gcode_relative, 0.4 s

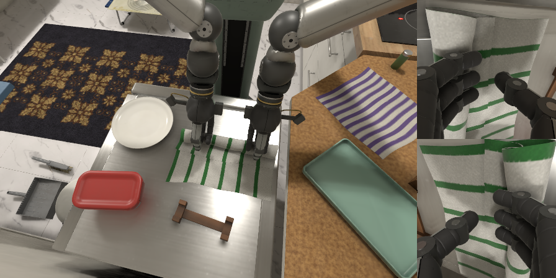R 551 -74 896, 44 -3 -90, -89 8 -44, 16, tips 0 -18 145, 23 16 147, 0 16 147, -23 16 146. L 562 91 897, 44 -3 -90, 90 -7 44, 15, tips 0 18 145, 23 -14 146, 0 -15 146, -23 -15 146. Camera 849 3 1465, -48 -8 -88, -12 99 -2

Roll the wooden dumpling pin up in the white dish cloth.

T1 G91 G1 X8.0 Y-0.4 Z4.3 A-0.6 B-9.6 C0.0 S16.4
T2 G91 G1 X8.3 Y-1.6 Z4.9 A-0.6 B-9.9 C-0.3 S17.4
T2 M100 (index) 0.0 -1.9 0.2
T2 M100 (middle) 0.0 -0.9 0.3
T2 M100 (ring) 0.0 -0.9 0.7
